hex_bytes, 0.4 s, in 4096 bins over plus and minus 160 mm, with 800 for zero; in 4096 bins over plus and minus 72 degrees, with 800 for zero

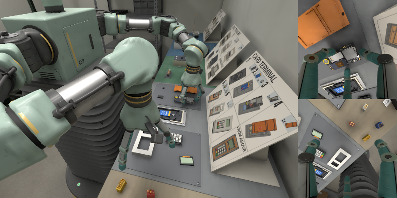R -28 350 268, 0 100 0, -100 0 9, 142, tips 0 -82 147, 71 41 147, -71 41 147. L 187 461 622, 0 100 0, 98 0 -21, 68, tips 0 42 147, 36 -21 147, -37 -21 147. Base. Camera 486, -2 60 80, 100 3 0

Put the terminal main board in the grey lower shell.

8008008008008008000008008008008008008008008008007F77F9806800800800A5380076880177384F80188E84E801800800800
